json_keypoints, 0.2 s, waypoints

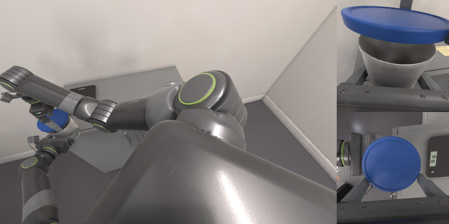R 660 -140 970, 0 0 -100, 71 -71 0, 107. L 681 -119 864, 47 -81 -34, -86 -50 0, 96. Camera 93 -65 1474, 28 -52 -81, -88 -48 0
{"right": {"points": [660.5, -139.3, 1089.6, 615.4, -94.6, 969.6, 705.4, -184.5, 969.6]}, "left": {"points": [624.5, -21.5, 904.6, 631.2, -148.1, 863.5, 731.3, -90.0, 863.7]}}

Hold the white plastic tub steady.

{"right": {"points": [660.3, -138.5, 1099.5, 618.4, -97.0, 979.5, 701.9, -180.5, 979.6]}, "left": {"points": [624.2, -21.5, 907.4, 637.1, -144.4, 866.5, 724.5, -93.7, 866.6]}}
